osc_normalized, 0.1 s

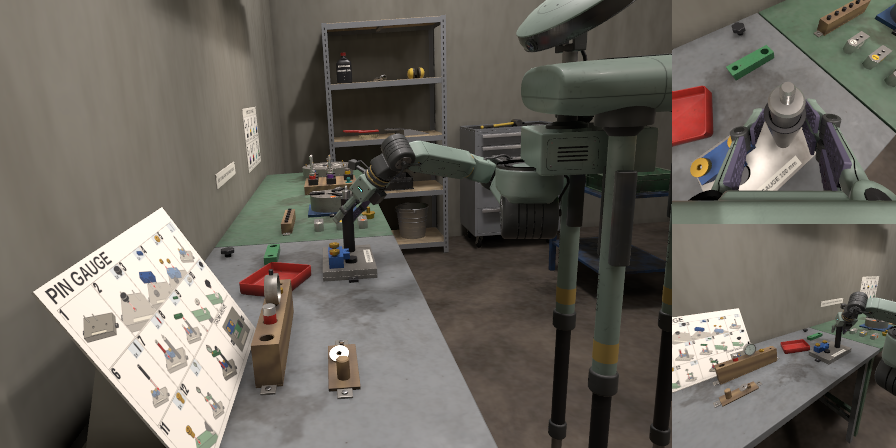R 654 -237 128, 62 -35 -70, -48 -88 1, 50. Base. Camera 448 1100 446, 17 -95 -25, -99 -16 -7

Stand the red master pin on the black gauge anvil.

[-0.046, 0.027, 0.047, 0.000, 0.000, 0.000, 0.17, 0.000, 0.000, 0.000]
